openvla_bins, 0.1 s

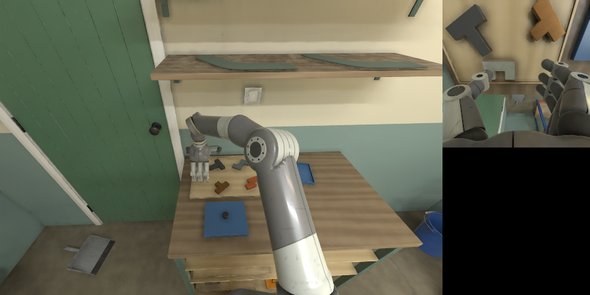R -100 119 902, 0 78 62, 0 62 -78, 95, tips 0 -60 176, 30 58 178, 0 58 178, -30 58 178. Base. Camera 736, 0 -78 -63

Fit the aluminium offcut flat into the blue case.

129 123 137 128 126 126 160 128 128 128 128 128 128 128 128 128 128 128 128 128 128 128
